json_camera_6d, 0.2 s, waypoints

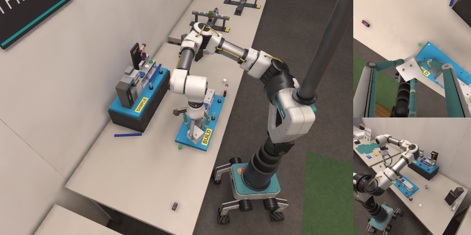R 80 67 1054, 3 61 79, 26 -77 59, 49, tips 0 -33 199, 20 13 198, -31 20 199. Base. Camera 1084, -3 -60 -80
{"arm": {"position": [0.080, 0.067, 1.054], "rotation": [-0.966, -0.189, 0.177, 0.258, -0.768, 0.586], "gripper": 0.049, "thumb": [0.000, -0.033, 0.199], "index": [0.020, 0.013, 0.198], "middle": [-0.031, 0.020, 0.199]}, "base": [0.000, 0.000, 0.000]}

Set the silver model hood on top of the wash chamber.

{"arm": {"position": [0.101, -0.023, 1.078], "rotation": [-0.557, -0.647, 0.520, 0.830, -0.456, 0.321], "gripper": 0.035, "thumb": [0.000, -0.015, 0.194], "index": [0.004, 0.005, 0.193], "middle": [-0.008, 0.001, 0.192]}, "base": [0.000, 0.000, 0.000]}
